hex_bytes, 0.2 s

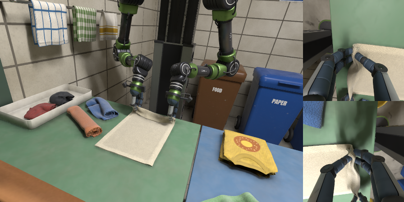R -46 430 819, 3 100 6, 37 -7 93, 0, tips 0 -10 146, 12 8 147, -12 7 147. L 137 432 749, 3 100 6, -36 7 -93, 3, tips 0 11 146, 12 -10 147, -12 -8 148. Base. Camera 1273, 4 43 90, 100 -8 0

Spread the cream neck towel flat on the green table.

8008008007E37FE800FFF80080080080080080080080080080080080081C8037FFFFF800800800800800800800800800800800800
